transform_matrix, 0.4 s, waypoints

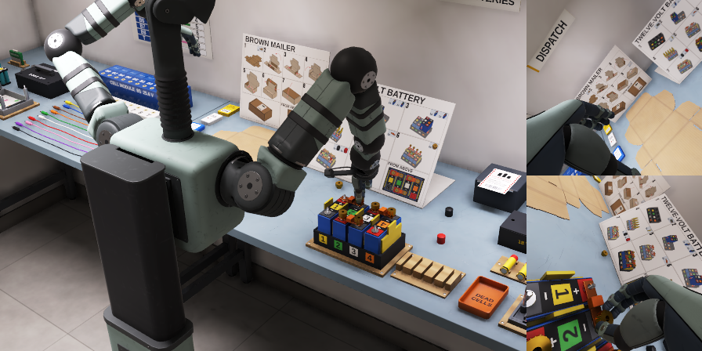R 461 -196 126, 0 1 -100, 86 51 1, 13, tips 13 27 104, 19 52 105, 5 53 106, -9 35 49. L 434 359 401, 0 0 -100, -100 0 0, 81, tips 13 10 103, 18 -89 104, 3 -89 105, -11 -90 102. Base. Camera -854 -1015 1087, 66 57 -50, 63 -78 -6
right matrix: -0.512 0.859 0.000 0.461 0.859 0.512 0.010 -0.196 0.008 0.005 -1.000 0.126; gripper: 0.013; thumb: 0.013 0.027 0.104; index: 0.019 0.052 0.105; middle: 0.005 0.053 0.106; ring: -0.009 0.035 0.049
left matrix: 0.000 -1.000 -0.002 0.434 -1.000 0.000 -0.001 0.359 0.001 0.002 -1.000 0.401; gripper: 0.081; thumb: 0.013 0.010 0.103; index: 0.018 -0.089 0.104; middle: 0.003 -0.089 0.105; ring: -0.011 -0.090 0.102
base: 0.000 0.000 0.000

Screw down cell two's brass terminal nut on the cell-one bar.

right matrix: 0.198 0.980 0.005 0.461 0.980 -0.198 0.002 -0.195 0.003 0.004 -1.000 0.127; gripper: 0.000; thumb: 0.014 0.040 0.100; index: 0.018 0.045 0.103; middle: 0.005 0.044 0.102; ring: -0.009 0.036 0.047
left matrix: 0.000 -1.000 -0.002 0.435 -1.000 0.000 -0.001 0.360 0.001 0.002 -1.000 0.400
base: 0.000 0.000 -0.001
